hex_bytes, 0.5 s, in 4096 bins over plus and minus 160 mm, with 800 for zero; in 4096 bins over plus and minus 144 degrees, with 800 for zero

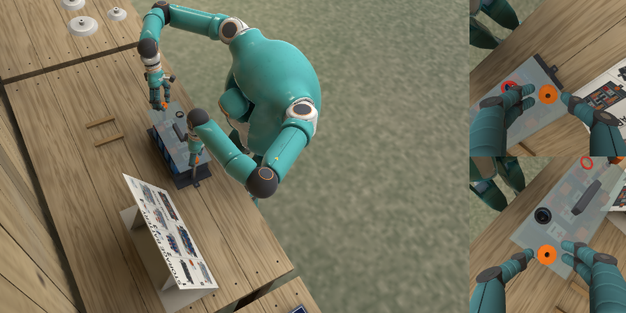R -128 1330 1054, 25 91 -32, -35 -23 -91, 42, tips 0 -31 146, 12 28 146, -12 29 147. L 6 1327 812, -1 100 0, -20 -1 -98, 40, tips 0 29 145, 12 -28 147, -12 -28 147. Base. Camera 1493, 10 84 53, 99 -11 0

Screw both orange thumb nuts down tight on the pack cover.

7FD80E8448BB74771AA9C8008008008008008008008008007FE80385A800800800AE5800800800800800800800800800800800800
